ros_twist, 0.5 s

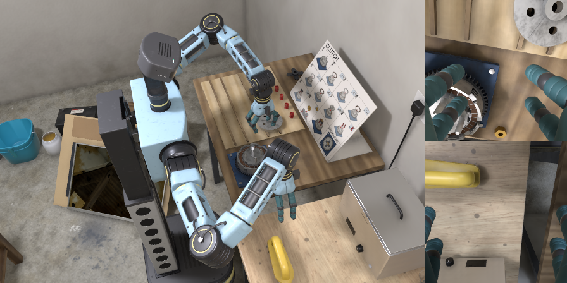R 340 -360 252, 0 0 -100, 0 100 0, 112, tips 19 -66 131, 19 66 131, -19 66 131, -19 -66 131. L 422 62 124, 0 -1 -100, 98 19 -1, 57, tips 19 36 131, 19 -38 131, -19 -38 131, -19 39 131. Base. Camera 70 -996 1335, 9 64 -76, 97 -23 -8

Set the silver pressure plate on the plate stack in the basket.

right_twist: {linear: {x: 0.000, y: 0.001, z: 0.000}, angular: {x: 0.00, y: 0.00, z: 0.00}}
right_gripper: {position: 0.112}
right_thumb: {thumb_x: 0.000, thumb_y: 0.000, thumb_z: 0.000}
right_index: {index_x: 0.000, index_y: 0.000, index_z: 0.000}
right_middle: {middle_x: 0.000, middle_y: 0.000, middle_z: 0.000}
right_ring: {ring_x: 0.000, ring_y: 0.000, ring_z: 0.000}
left_twist: {linear: {x: 0.090, y: 0.133, z: -0.067}, angular: {x: -0.01, y: -0.01, z: 0.26}}
left_gripper: {position: 0.029}
left_thumb: {thumb_x: 0.000, thumb_y: -0.018, thumb_z: 0.001}
left_index: {index_x: 0.000, index_y: 0.019, index_z: 0.001}
left_middle: {middle_x: 0.000, middle_y: 0.024, middle_z: 0.001}
left_ring: {ring_x: 0.000, ring_y: -0.023, ring_z: 0.001}
cmd_vel: {linear: {x: 0.000, y: 0.000}, angular: {z: 0.000}}
